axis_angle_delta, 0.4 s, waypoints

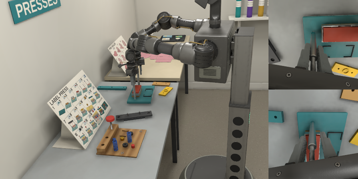R 646 -210 925, 0 0 -100, -90 -44 0, 31. L 604 -16 934, 0 0 -100, -3 -100 0, 15. Base. Camera -193 1670 1759, 39 -82 -43, -92 -38 -9

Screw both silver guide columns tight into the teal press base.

right position: 0.3 0.0 -0.1; rotation: 0.08 1.00 0.06 0.1
left position: 0.1 0.0 -0.1; rotation: -0.64 0.59 -0.49 0.3; gripper: 0.0
base: 0.0 0.0 0.0
